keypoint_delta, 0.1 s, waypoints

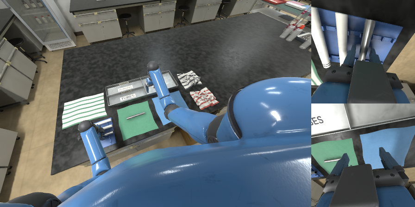R -18 676 546, 0 100 0, 93 0 36, 94. L -411 819 199, 0 100 0, 37 0 -93, 43. Base. Head -21 59. Camera 1625, 0 86 51, 100 0 0

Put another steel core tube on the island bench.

R500500500 L500500500490501525510501475 B499501500
